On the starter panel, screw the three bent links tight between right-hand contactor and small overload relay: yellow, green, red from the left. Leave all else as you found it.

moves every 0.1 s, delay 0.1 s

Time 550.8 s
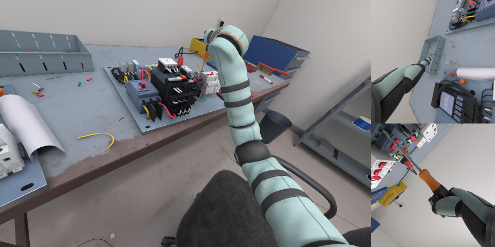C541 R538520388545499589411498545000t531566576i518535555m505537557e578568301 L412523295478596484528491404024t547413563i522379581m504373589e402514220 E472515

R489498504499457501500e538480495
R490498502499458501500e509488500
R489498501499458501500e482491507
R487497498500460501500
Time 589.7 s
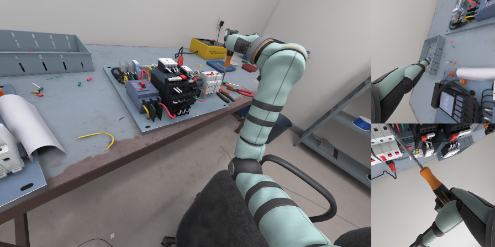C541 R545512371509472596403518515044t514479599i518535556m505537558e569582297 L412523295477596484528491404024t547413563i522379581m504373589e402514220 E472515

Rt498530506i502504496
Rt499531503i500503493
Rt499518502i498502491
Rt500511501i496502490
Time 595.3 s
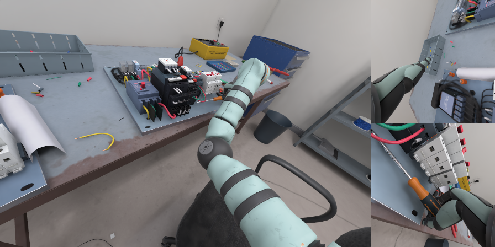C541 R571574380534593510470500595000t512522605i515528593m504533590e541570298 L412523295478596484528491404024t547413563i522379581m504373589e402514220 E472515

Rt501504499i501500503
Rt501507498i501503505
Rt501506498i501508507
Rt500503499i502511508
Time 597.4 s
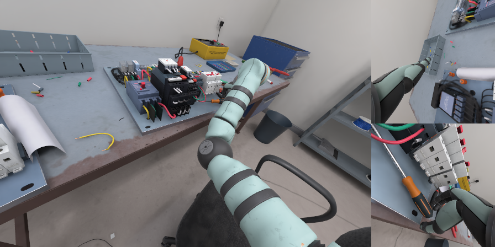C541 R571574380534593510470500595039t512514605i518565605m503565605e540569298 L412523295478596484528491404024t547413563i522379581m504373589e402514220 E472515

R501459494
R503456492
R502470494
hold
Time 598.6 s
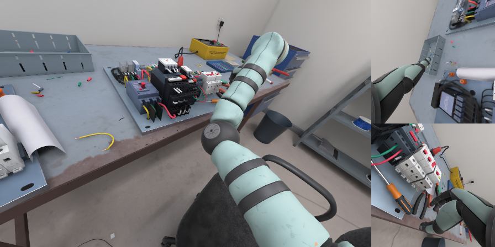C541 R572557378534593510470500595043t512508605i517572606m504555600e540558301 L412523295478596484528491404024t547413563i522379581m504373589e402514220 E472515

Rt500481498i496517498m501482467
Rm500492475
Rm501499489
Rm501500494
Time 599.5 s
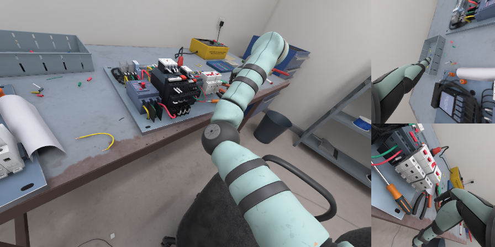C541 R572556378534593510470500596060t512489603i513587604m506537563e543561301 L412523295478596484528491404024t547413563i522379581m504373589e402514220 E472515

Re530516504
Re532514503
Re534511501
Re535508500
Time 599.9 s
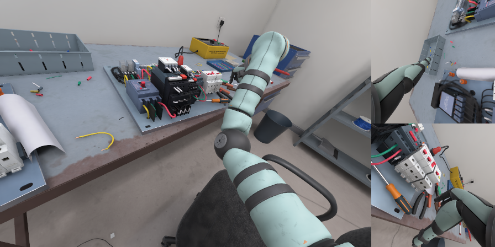C541 R572556378535593510471500596060t512489603i513587604m506537562e557566302 L412523295478596484528491404024t547413563i522379581m504373589e402514220 E472515

Re537505500
Re538502499
Re540497498
R500498499501500501500e540492496
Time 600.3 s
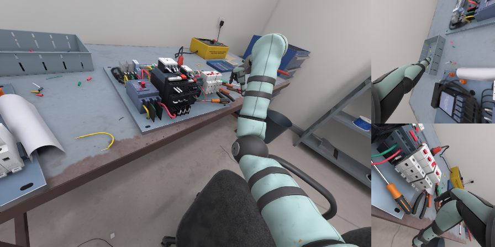C541 R572556378535593510471501596060t512489603i513587604m506537562e573566302 L412523295478596484528491404024t547413563i522379581m504373589e402514220 E472515

Re540488495
R500497498e539482494
R500498498500499501500e536478493
Re532474492
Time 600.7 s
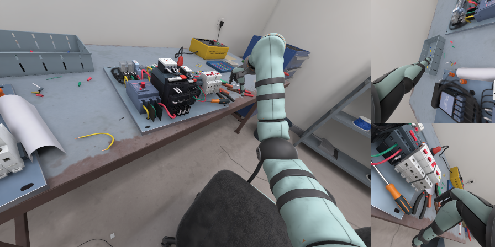C541 R572557378535593511471500596060t512489603i513587604m506537562e590560300 L412523295477596484528491404024t547413563i522379581m504373589e402514220 E472515

Re527472492
Rt500502501i500499500e521470492
R500484492500500502500t501509500i500494501e513473494
R498465481499500504500t501513496i500489494e504477498
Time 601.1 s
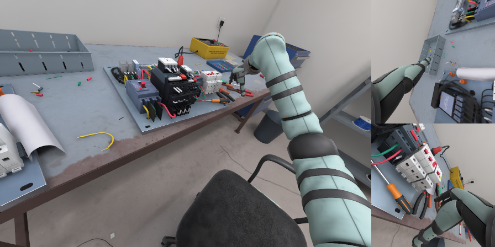C541 R572556378535593510470501596059t512490603i513585605m506537562e600547296 L412523295477596484528491404024t547413563i522379581m504373589e402514220 E472515

R485464471497499505500t501512494i500490491e499484500
R466477463497499505500t500509493i500493488
R454489459497499505500t498502492i500493489
R451494458496499505500t503495492i501490494
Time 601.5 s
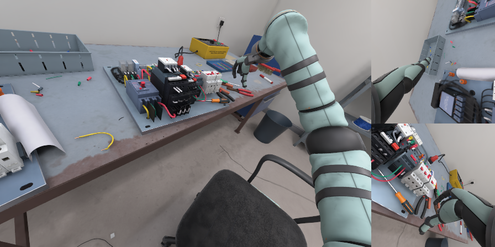C541 R562545364529596507470502595030t508513603i513572596m505538562e601541295 L412523295477596484528491404024t547413563i522379581m504373589e402514220 E472515

R450495458496499505500i501490497
R450495458496498505500t505491490i501490499m500498500
R449495459496498506500t500497489i501488500
R447496461496499506500t500506493i500495500
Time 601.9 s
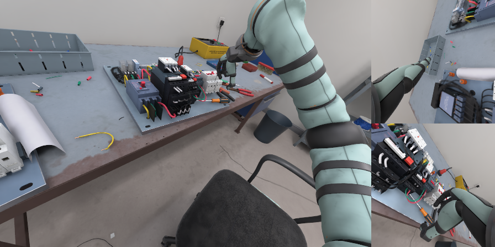C541 R540544347522597503468505594028t513507596i514560592m506537562e596536297 L412523295477596484528491404024t547413563i522379581m504373589e402514220 E472515

R445497464495498507500t501510495i501495500
R443497468494498509500t501510498e464496512
R442497471493498510500t501510499i500497500e460500512
R441498472492497510500t501510500e457503511
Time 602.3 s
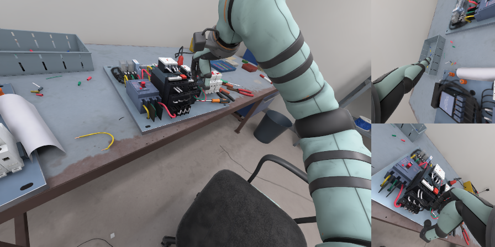C541 R516544332512599495465508593015t514517591i515553592m505536562e582533302 L412523296477596484528491404024t547413563i522379581m504373589e402514220 E472515

R442502473492497511500t500504500
R443507475493498511500t500500499i501496499m500500499
R445515475493498511500t500499500i500499500m500500501
R448523475493497510500t500503500m500500501
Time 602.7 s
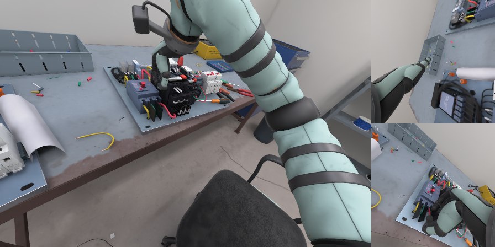C541 R491546321497599484460514591008t514523591i515551591m506536562e566536304 L412523295478596484528491404024t547413563i522379581m504373589e402514220 E472515

R453530477494497510500i500502500e467534502
R459536478495498509500t500501499i500499499e471540500
R467541480496499507500t500502498i500497498m500500498e478540498
R475543482497499505500t500500499i500499500m500500499e485539496
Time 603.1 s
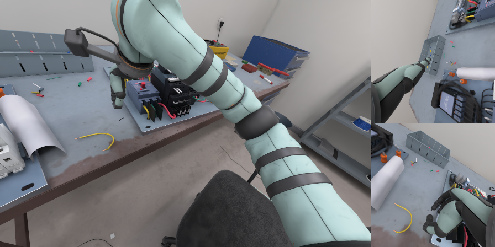C541 R471561311486596475455516588006t514525590i515551591m506536563e554550305 L412523296478596484528491404024t547413563i522379581m504373589e402514220 E472515

R485532487t500503499i500498499
R495513494500500502500t500501501i499502501m500500501
R500501498
hold
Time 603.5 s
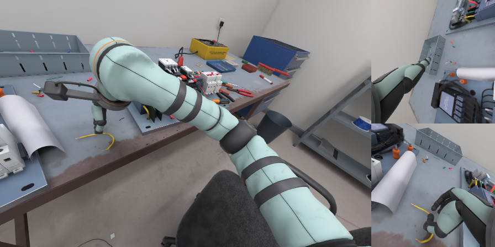C541 R465573307482595473454516587004t514527590i515550591m506536562e552557304 L412523295478596484528491404024t547413563i522379581m504373589e402514220 E472515

hold
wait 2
R502499500
hold
hold
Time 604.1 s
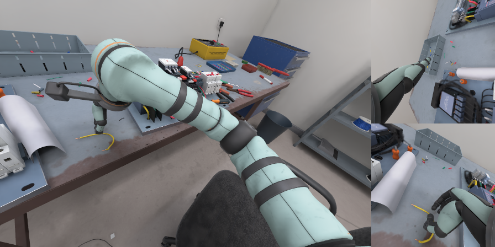C541 R465573307482595473454516587005t514527590i515551591m506536562e552557304 L412524296478596484528491404024t547413563i522379581m504373589e402514220 E472515

R500499499
R498506502
R497513505500499500500
R497515505500498499500
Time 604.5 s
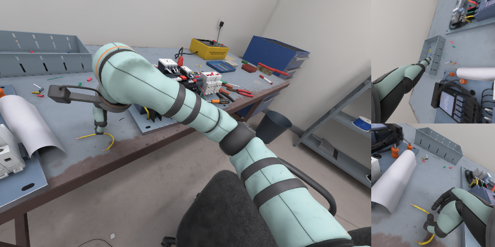C541 R464576309483595473454516587005t514527590i515551591m506536562e552560304 L412524296478596484528491404024t547413563i522379581m504373589e402514220 E472515

R497514504
R499511502
R501507500500500501500
R501503499
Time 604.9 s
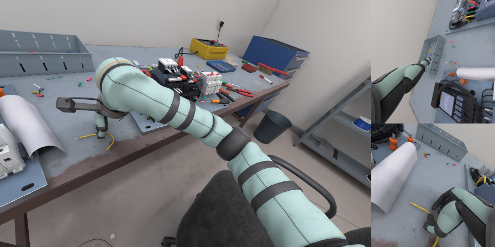C541 R463582310483595472453517586005t514527590i515551591m506536562e552563303 L412524296478596484528491404024t547413563i522379581m504373589e402514220 E472515

hold
hold
Rt500503500i500498501
Rt500505500i500496501
Ri500496501
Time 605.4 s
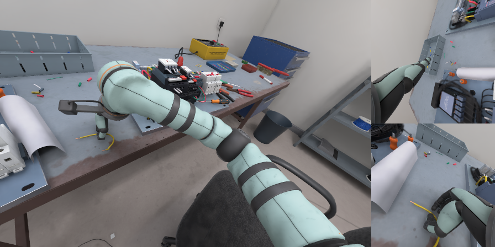C541 R463582310483595472453517586001t514529590i515549592m506536562e552564303 L412524296478596484528491404024t547413563i522379581m504373589e402514220 E472515

Rt500504500i500495500
Rt500503500i500495500
Rt500503500i500495500
R501498499t500501500i500499500
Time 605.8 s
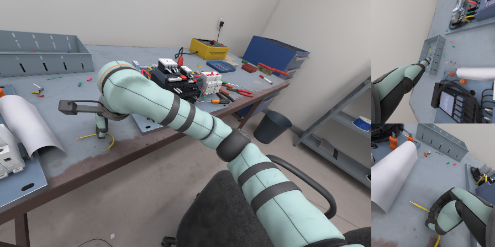C541 R463582310483595472453517586000t514532591i516544592m506536562e552564303 L412524296478596484528491404024t547413563i522379581m504373589e402514220 E472515

R501493498t501507495i501493495m500500499
R502486497t502515489i503487489m500500497
R504477494t502513491i503488491
R506472492t502509494i502491494m500500497
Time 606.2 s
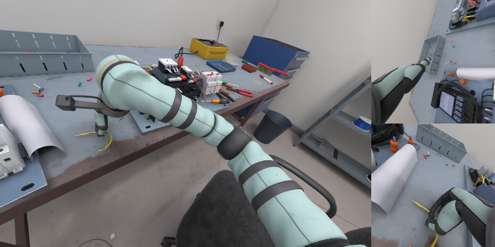C541 R464577309483595472453517586000t515533591i516544591m506536560e552560303 L412524296478596484528491404024t547413563i522379581m504373589e402514220 E472515

R505480494m500500497
hold
R501498499m500500497
hold
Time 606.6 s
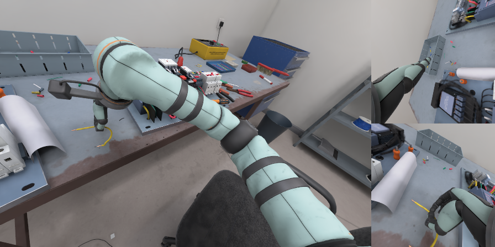C541 R465572307483595472453517586000t515532591i516544591m506536557e552557304 L412524296478596484528491404024t547413563i522379581m504373589e402514220 E472515

R502494499500501500500
R512475502500504500500t501510494m500500498
R523455505501508500500e512471504
R533449510501513500500e519465503
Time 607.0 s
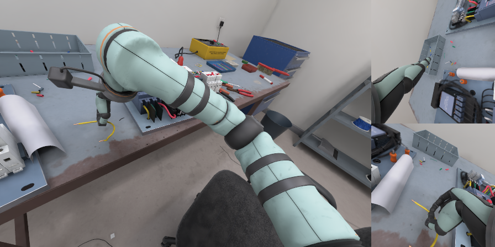C541 R470562309481595474458516589000t515532591i516544591m506536554e556549305 L412523295478596484528491404024t547413563i522379581m504373589e402514220 E472515

R539454516501518500500t502512492i502490493m500501499
R547464523502523499500t502514491i503488491m500501499
R553474527503526499500t502516489i503486489
R556482529503527500500t503518487i504484487m500501499
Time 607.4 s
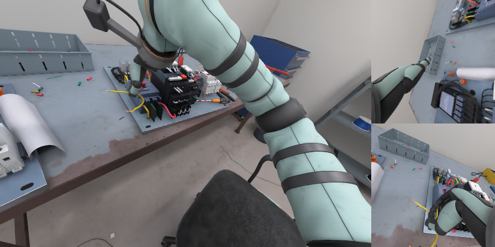C541 R489546318474595484489513599000t515532591i516544591m506537553e571533304 L412523295478596484528491404024t547413563i522379581m504373589e402514220 E472515

R558488529502527500500t503520486i504483486e538488491
R559493528502527499500t503520485i504482485e536494490
R559498527502526499500
R558502527503525499500t503520484
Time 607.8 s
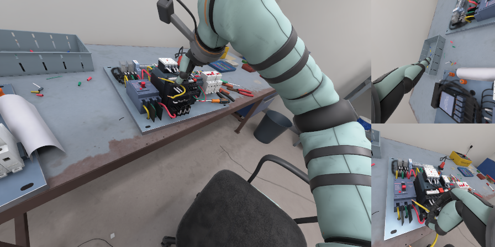C541 R514544332470595498529511595000t515533591i516544591m506538553e589529299 L412523295478596484528491404024t547413563i522379581m504373589e402514220 E472515

R556505528503526499500
R548513531502526499500
R539521534502526499500
R530529534503524499500
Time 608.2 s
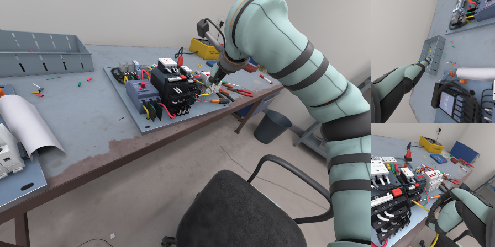C541 R535550346473595512562508578000t515533591i516544592m506538553e598529294 L412523296478596484528491404024t547413563i522379581m504373589e402514220 E472515

R521532532503522499500
R510527528502516499500
R500521523502509499500
R493516518501504500500
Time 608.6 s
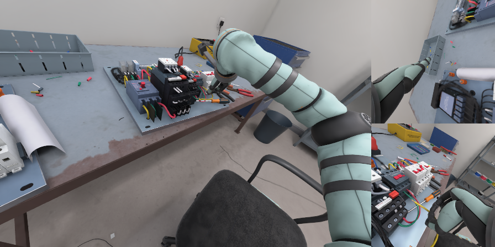C541 R541561359477595521579506561000t515533591i516544592m506538553e595534297 L412523295477596484528491404024t547413563i522379581m504373589e402514220 E472515

R491512514
R493506507
R497501501501500499500t503519486i504483486
Rt502515489i503486490m500500499
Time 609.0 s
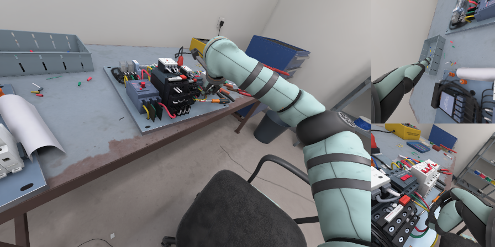C541 R538565363478595521580505560000t515533591i516544592m506538553e591536299 L412523295477596484528491404024t547413563i522379581m504373589e402514220 E472515

Rt502511492i502490493
Rt502509493i502491494
hold
Rt501509494
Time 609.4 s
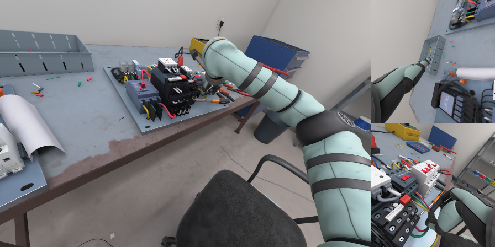C541 R538565363478595522580505560000t516533590i516544591m506538552e591536299 L412523295477596484528491404024t547413563i522379581m504373589e402514220 E472515

R499498498
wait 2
R500498499
hold
R500499500499501501500
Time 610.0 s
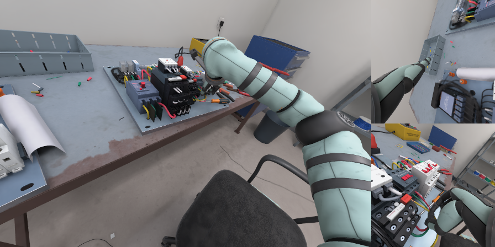C541 R538565363478595522580505560000t515533590i516544591m506538552e591536299 L412523295477596484528491404024t547413563i522379581m504373589e402514220 E472515

R498500501498503501500
R498499501498503500500
R499498500
hold
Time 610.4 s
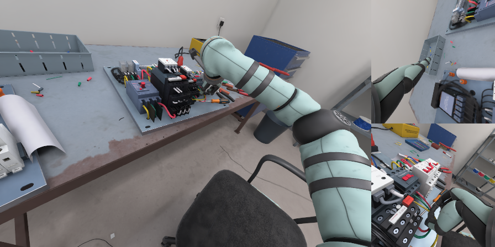C541 R538566364478596520582507557000t515533590i516544591m506538552e589536300 L412523295478596484528491404024t547413563i522379581m504373589e402514220 E472515

R500498499
hold
hold
R498498501
R498498502499500501500
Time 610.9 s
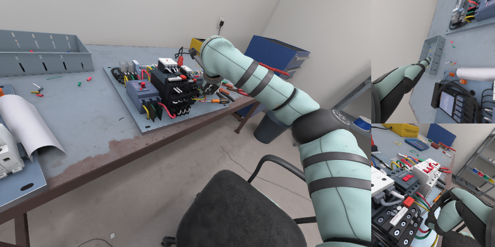C541 R537566364478596520582507557000t515533590i516544591m506538552e588536300 L412523295477596484528491404024t547413563i522379581m504373589e402514220 E472515

R498498502498500503500
R499498501497500505500
R500498500495500508500
R501498500493500510500
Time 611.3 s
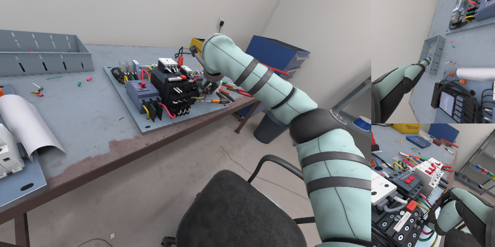C541 R536566365471595515581516556000t515533590i516544591m506538552e588537300 L412523295478596484528491404024t547413563i522379581m504373589e402514220 E472515

R501498500492500511500
R500499500494500509500
R499499501496500506500
R498498502498500503500
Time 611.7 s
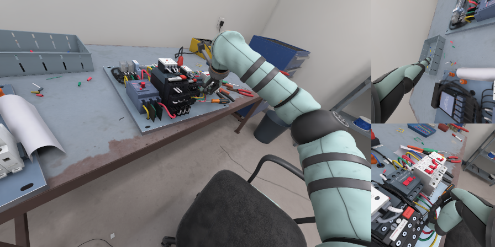C541 R536566366459591506578532554000t515533590i516544591m506538552e589537300 L412523295477596484528491404024t547413563i522379581m504373589e402514220 E472515

R497498502
R498498501
hold
R500498499
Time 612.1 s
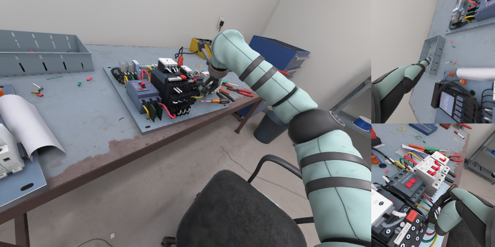C541 R535566367458591506578533554000t515533590i516544591m506538552e588537301 L412523295477596484528491404024t547413563i522379581m504373589e402514220 E472515

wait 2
R500498498499501499500
R500498497499503497500
R500498497499504496500
R499498499499503497500
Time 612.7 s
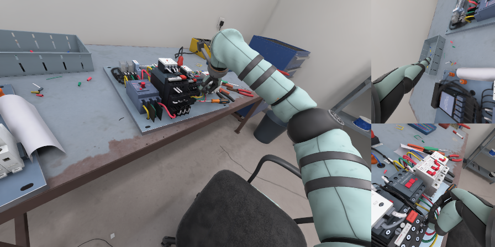C541 R535566366461592506580531551000t515533590i516544591m506538552e586536301 L412523295477596484528491404024t547413563i522379581m504373589e402514220 E472515

hold
hold
hold
L524503502502502497500
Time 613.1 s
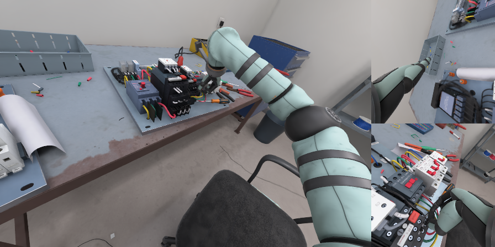C541 R535566367463593506582530549000t515533590i516544591m506538552e585536301 L412523295477596484528491404024t547413563i522379581m504373589e402514220 E472515

L549508506503504494500
L558509508503505492500
L558509508503505492500
L557509507504505492500
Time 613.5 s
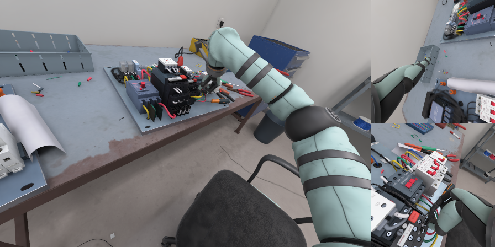C541 R535566367463593506582530550000t515533590i516544591m506538552e585536301 L432527299485598489521492403024t547413563i522379581m504373589e406514226 E472515

L557509507504505492500
L557510507503505492500
L557511506502505492500
L556513504502506493500
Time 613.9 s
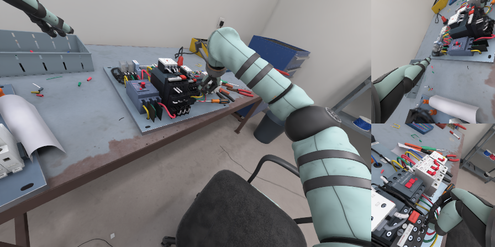C541 R535566367463593506582530550000t515533590i516544591m506538552e585536301 L458532302496600494513495401024t547413563i522379581m504373589e414514234 E472515

L556516503501506495500
L556518502499506496500e528513525
L555519501499506496500
L554520501499506496500
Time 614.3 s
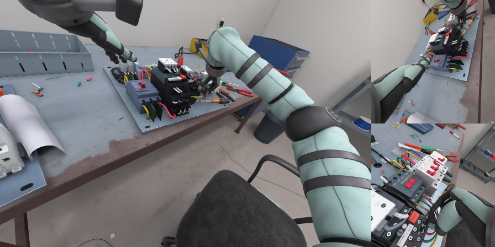C541 R535566366463593506582530549000t515533590i516544591m506538552e585536301 L483540304502600494504494400024t547413563i522379581m504373589e426518244 E472515

L554520501499506497500
Rt500511494i502489492m500500501 L552522502500507497500
Rt500509495i502491494 L547524505501507496500
L539526511503507494500
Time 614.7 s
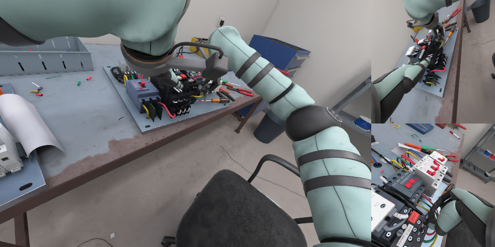C541 R535565366463593506582530549000t515533590i516544591m506538552e585536301 L506550305506600492494493400024t547413563i522379581m504373589e440523251 E472515

L532527517505507493500
L526527520507506493500
L520526521509506493500
L512523520511505494500
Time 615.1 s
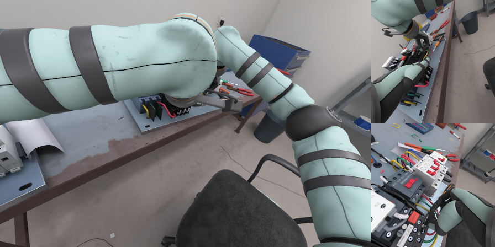C541 R535565366463593506582530549000t515533590i516544591m506538553e585536301 L521562313514599499484501401024t547413563i522379581m504373589e447536255 E472515

L506520519512503495500
L503518518512502495500
L502516517511502496500
L502513516510501497500
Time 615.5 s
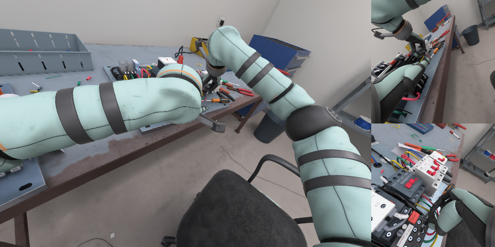C541 R535565366463593506582530549000t515533590i516544591m506538553e585536301 L524571322522597514479518404024t547413563i522379581m504373589e446547256 E472515

L501510515508501498500
L501505512505501498500
L502501510503500499500
L502499509
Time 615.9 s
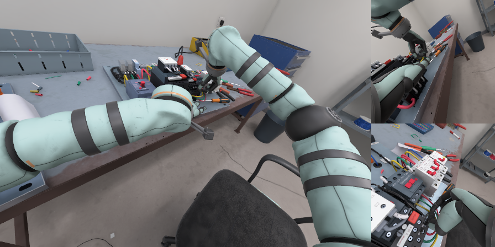C541 R535565366463593506582530549000t515533590i516544591m506538553e585536301 L525575329525594522478528406024t547413563i522379581m504373589e448551256 E472515

L502498508
L501496506
L500495504
L500495501
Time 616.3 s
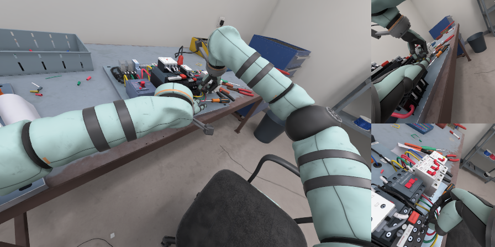C541 R535565366463593506582530549000t515533590i516544591m506538553e585536301 L526575333525594523479529407024t547413563i522379581m504373589e451550256 E472515

hold
hold
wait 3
L499498498
L498498498
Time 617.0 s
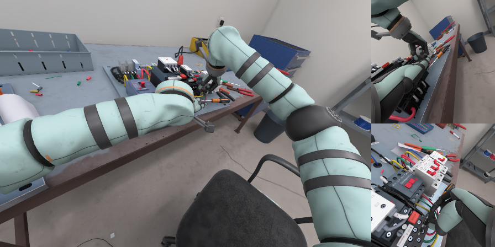C541 R535565366463593506582530549000t515533590i516544591m506538553e585536301 L526574333525594523479529407024t547413563i522379581m504373589e451550256 E472515

hold
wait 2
Rt500504498i501495497
Rt500501500i500499500
Rt500499500i500501500
